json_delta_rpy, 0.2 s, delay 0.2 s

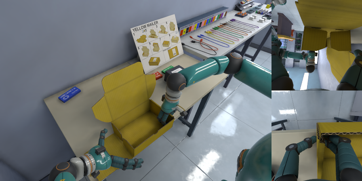R 476 63 827, 0 2 -100, -8 100 2, 4, tips 0 -7 140, 12 15 143, -12 14 143. L 468 312 872, 10 -90 -43, 99 14 -5, 126, tips 0 101 126, 12 -94 134, -12 -94 133. Base. Camera 201 453 1444, 58 -44 -68, -60 -80 0

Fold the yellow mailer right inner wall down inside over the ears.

{"right": {"position": {"x": -0.2, "y": 0.4, "z": 0.3}, "rotation": {"roll": 1.8, "pitch": -0.2, "yaw": 0.0}, "grip": 0.00, "thumb": {"thumb_x": 0.0, "thumb_y": 1.6, "thumb_z": 0.0}, "index": {"index_x": 0.0, "index_y": -1.7, "index_z": -1.0}, "middle": {"middle_x": 0.0, "middle_y": -1.6, "middle_z": -0.7}}, "left": {"position": {"x": -0.5, "y": -0.1, "z": 0.2}, "rotation": {"roll": -0.4, "pitch": 0.0, "yaw": 0.3}, "thumb": {"thumb_x": 0.0, "thumb_y": -2.4, "thumb_z": 1.2}}}
